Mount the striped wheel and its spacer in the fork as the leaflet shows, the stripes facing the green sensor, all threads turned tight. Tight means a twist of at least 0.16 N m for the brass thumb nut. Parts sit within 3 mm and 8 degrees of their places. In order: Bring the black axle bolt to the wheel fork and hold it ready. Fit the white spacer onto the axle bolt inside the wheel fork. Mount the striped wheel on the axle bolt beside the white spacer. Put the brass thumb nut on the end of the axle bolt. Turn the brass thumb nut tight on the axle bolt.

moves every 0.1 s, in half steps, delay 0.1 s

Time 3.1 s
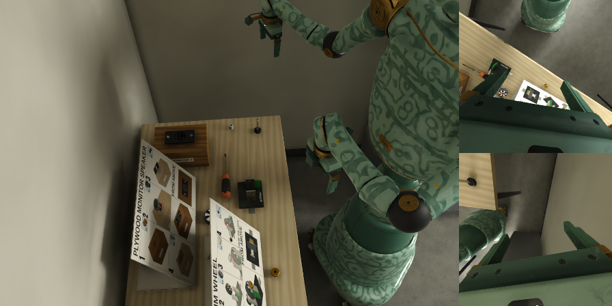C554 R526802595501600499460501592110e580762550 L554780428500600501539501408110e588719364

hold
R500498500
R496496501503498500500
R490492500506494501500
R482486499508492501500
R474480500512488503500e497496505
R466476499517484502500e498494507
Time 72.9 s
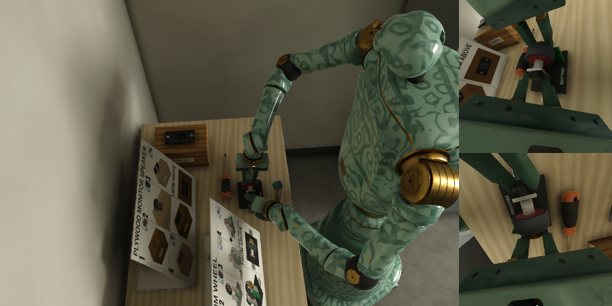C554 R501843466493600499400493494025e539766528 L501839447450554568576565505027e575790357

R506498501502500460500
R506498501500502462500
R504498499501502469500
R503498500500500477500
R503498500502500486500
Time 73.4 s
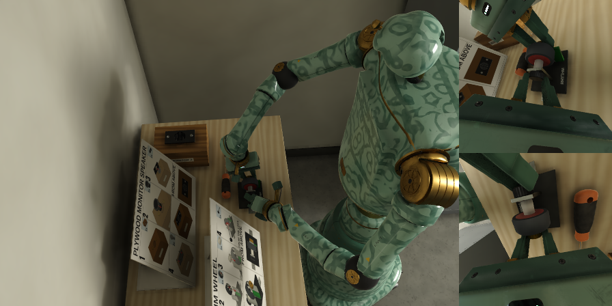C554 R503843466525597500403525494025e534764517 L501839447450554568576565504026e575790357

hold
hold
R500498500500500497525 L500498500500500503524
hold
hold
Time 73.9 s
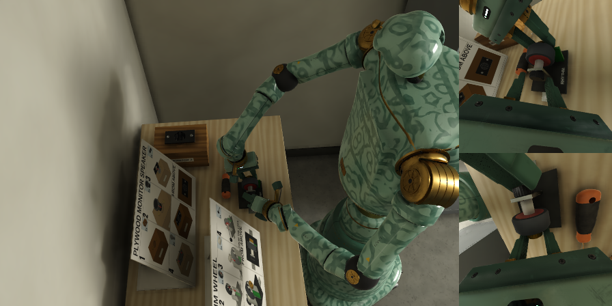C554 R503843466528596501404528494046e534764515 L501839447450553568576565505050e575790357

hold
hold
R500492500 L505494493
R497480502 L507488487
R493464508 L506474475e504490469
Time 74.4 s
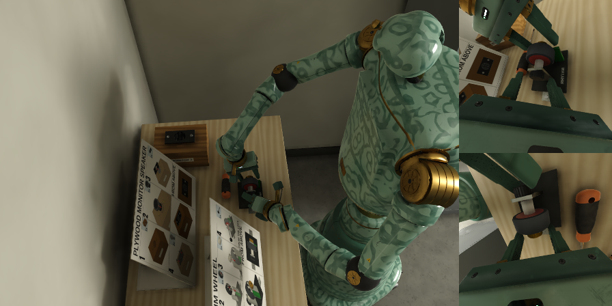C554 R503842466529596501405529494050e534764514 L501838446450553568575565504050e576790357

R493448513 L501460466e499482457
R494434522 L492446458e493474452
R493426531 L484436457e486468450
R498432532 L478436462500500500500e481466456
R501444530 L477446467e478468466
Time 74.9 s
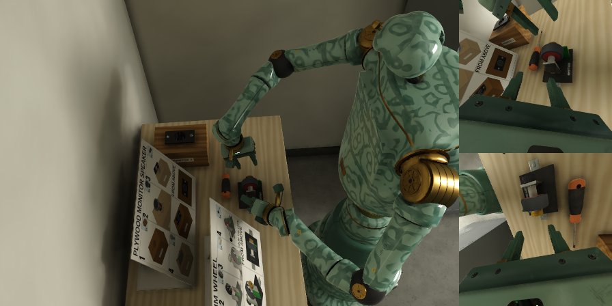C554 R500826471528596501404528494050e531757523 L500825436450553568575566504050e576785346

R501460524 L481460476e484474477
R501476514 L489476486e490484487
R502488506 L493488495e495492494
hold
L500498500
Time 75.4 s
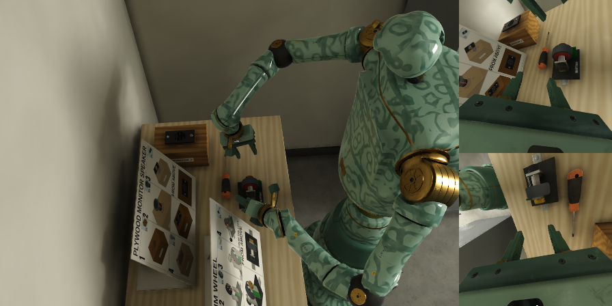C554 R500818476529596501404529494050e531751529 L497817431450553568576565504050e572779340

hold
hold
hold
hold
hold
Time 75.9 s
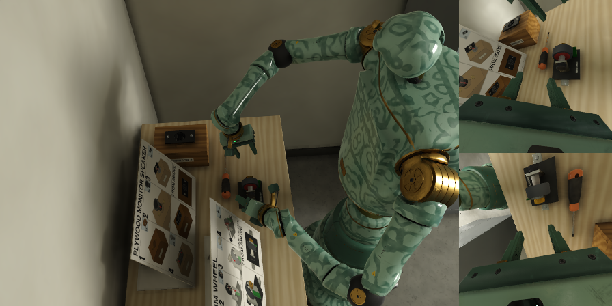C554 R500818476529596501405529494050e531751529 L497817431450553568576565504050e572779340

hold
hold
hold
hold
hold
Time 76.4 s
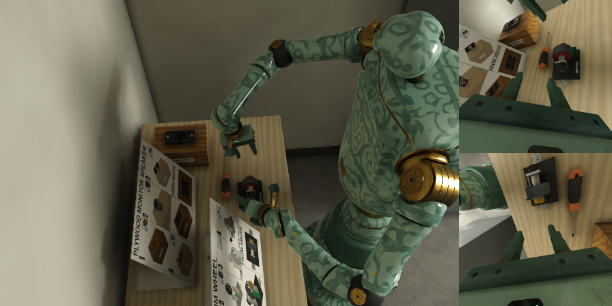C554 R500818476529596501405529494050e531751529 L497817431450553568576565504050e572779340

done
